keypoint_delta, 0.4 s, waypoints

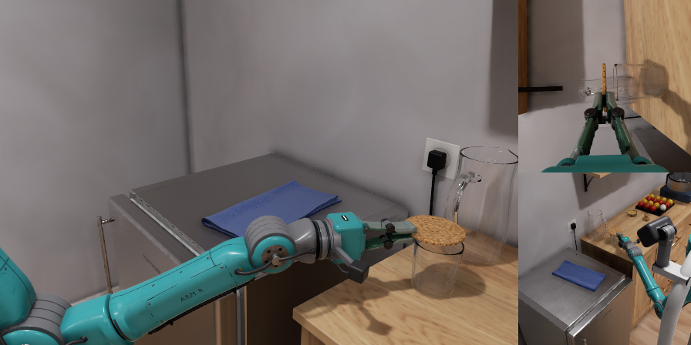R 247 367 652, 99 0 17, 0 100 0, 5. Camera 482, 0 37 93, 100 0 0

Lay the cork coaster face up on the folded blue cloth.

R408492597488529546484519544
